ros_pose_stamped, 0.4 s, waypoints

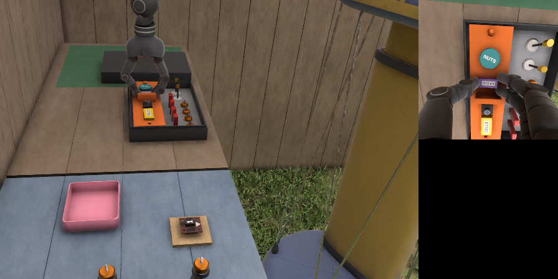R 568 -457 869, -1 -1 -100, -93 37 1, 34, tips 0 -29 177, 15 28 178, -15 27 178. Base. Camera 1038 614 1412, -48 -71 -52, -85 52 7
pose: {position: {x: 0.5676, y: -0.4574, z: 0.8694}, orientation: {x: 0.560, y: -0.829, z: 0.001, w: 0.009}}
gripper: {position: 0.0340}
thumb: {thumb_x: 0.0000, thumb_y: -0.0290, thumb_z: 0.1765}
index: {index_x: 0.0152, index_y: 0.0280, index_z: 0.1784}
middle: {middle_x: -0.0152, middle_y: 0.0271, middle_z: 0.1778}
base: {forward: 0.0000, left: 0.0000, turn_left: 0.000}

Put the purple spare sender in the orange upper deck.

pose: {position: {x: 0.5673, y: -0.4572, z: 0.8695}, orientation: {x: 0.560, y: -0.829, z: 0.001, w: 0.009}}
gripper: {position: 0.0343}
thumb: {thumb_x: 0.0000, thumb_y: -0.0305, thumb_z: 0.1765}
index: {index_x: 0.0152, index_y: 0.0286, index_z: 0.1784}
middle: {middle_x: -0.0152, middle_y: 0.0272, middle_z: 0.1778}
base: {forward: 0.0000, left: -0.0001, turn_left: 0.000}
